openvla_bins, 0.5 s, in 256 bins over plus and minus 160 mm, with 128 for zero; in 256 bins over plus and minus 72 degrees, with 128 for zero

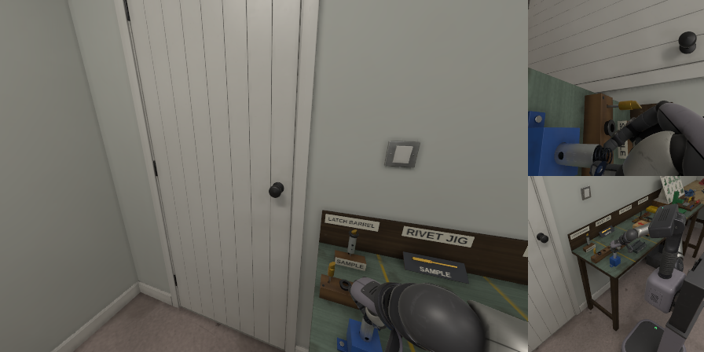R 215 285 359, 36 83 43, -35 -31 89, 7, tips 13 25 104, 14 51 105, 6 38 53, -8 36 46. Base. Camera 488, 0 -96 -28

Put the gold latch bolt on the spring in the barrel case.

126 106 136 128 131 128 80 128 119 128 127 138 128 128 128 132 128 126 133 128 128 128
